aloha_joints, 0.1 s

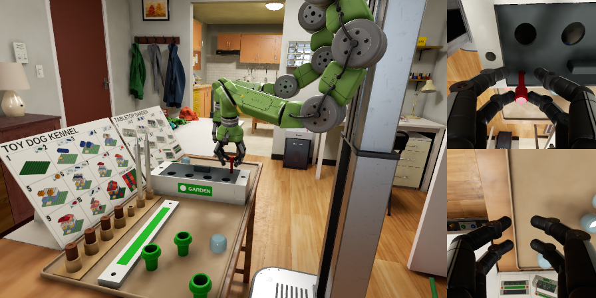R joints 12 -21 62 52 143 113 42, 457 -275 127, 0 0 -100, 0 100 0, 24, tips 18 -20 146, 18 20 147, -18 20 147, -18 -20 146. L joints -23 -32 40 92 52 -117 -115, 332 30 133, -1 -23 -97, 100 0 -1, 30, tips 18 23 147, 18 -23 147, -18 -15 145, -18 15 144. Torso joints 835. Base. Camera 140 927 453, 23 -93 -29, -97 -25 3
[-0.407, -0.565, 0.705, 1.614, 0.908, -2.048, -2.014, 0.24, 0.018, 0.023, 0.147, 0.018, -0.023, 0.147, -0.018, -0.015, 0.145, -0.018, 0.015, 0.144, 0.202, -0.371, 1.084, 0.904, 2.495, 1.970, 0.726, 0.19, 0.018, -0.020, 0.146, 0.018, 0.020, 0.147, -0.018, 0.020, 0.147, -0.018, -0.020, 0.146, 0.835, 0.000, 0.000, 0.000]

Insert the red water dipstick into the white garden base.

[-0.409, -0.544, 0.658, 1.592, 0.867, -1.976, -2.061, 0.24, 0.018, 0.023, 0.147, 0.018, -0.023, 0.147, -0.018, 0.003, 0.137, -0.018, -0.003, 0.137, 0.201, -0.371, 1.084, 0.904, 2.495, 1.970, 0.726, 0.19, 0.018, -0.019, 0.147, 0.018, 0.019, 0.147, -0.018, 0.020, 0.147, -0.018, -0.019, 0.146, 0.835, 0.000, 0.000, 0.000]
